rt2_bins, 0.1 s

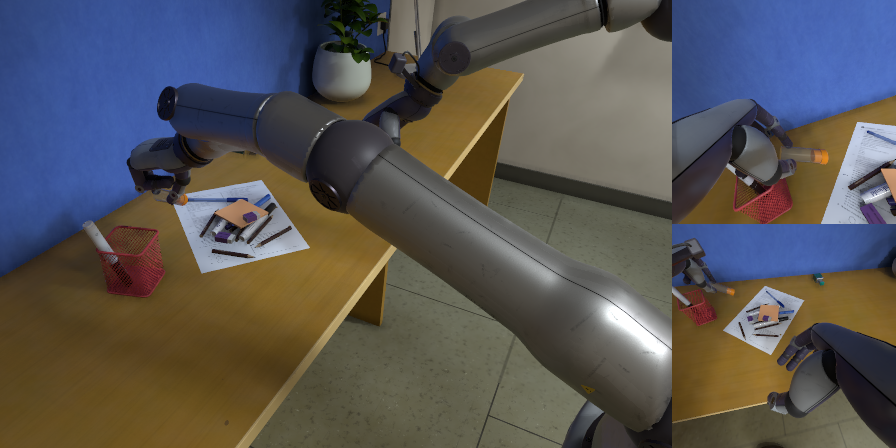R 585 93 180, -27 46 -84, 94 -5 -34, 45, tips 16 21 136, 25 82 138, 5 82 138, -15 83 134. L 799 381 134, 31 -2 -95, -75 -62 -24, 0, tips 16 -35 136, 24 -68 138, 5 -32 79, -11 -28 71. Camera -34 653 611, 66 -52 -54, -61 -80 3

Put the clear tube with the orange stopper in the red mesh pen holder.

0 128 128 128 128 128 128 146 128 128 128 128 128 128 128 128 128 128 128 128 126 134 132 140 131 121 255 128 128 128 128 128 128 128 128 128 128 128 128
